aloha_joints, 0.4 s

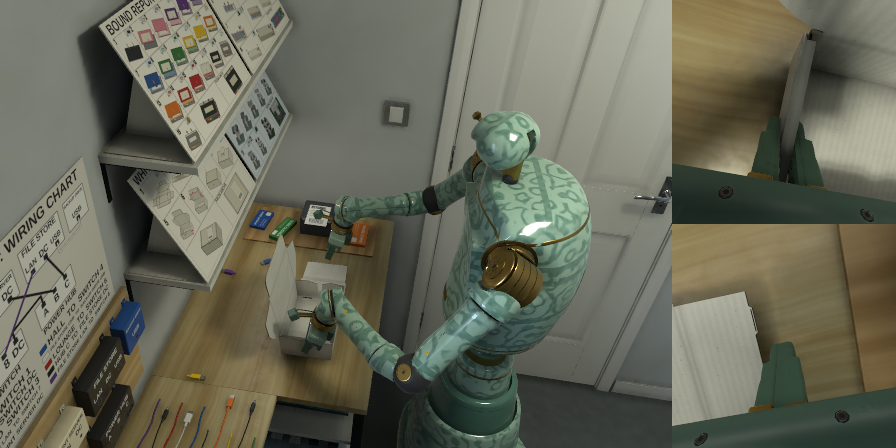R joints 28 31 -29 91 61 -100 59, 504 -281 51, 26 -1 -97, -4 -100 0, 0. L joints 40 22 -54 88 55 -92 74, 517 119 50, 33 -8 -94, -4 -100 7, 9. Torso joints 368. Base. Camera 360 1272 1375, 7 -79 -61, -99 -12 5
[0.700, 0.379, -0.942, 1.531, 0.966, -1.598, 1.297, 0.08, 0.484, 0.537, -0.513, 1.594, 1.059, -1.747, 1.027, 0.00, 0.368, 0.000, 0.000, 0.000]

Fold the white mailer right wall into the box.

[0.697, 0.383, -0.938, 1.531, 0.967, -1.581, 1.287, 0.00, 0.477, 0.519, -0.530, 1.545, 1.012, -1.683, 0.991, 0.00, 0.368, 0.000, 0.000, 0.000]
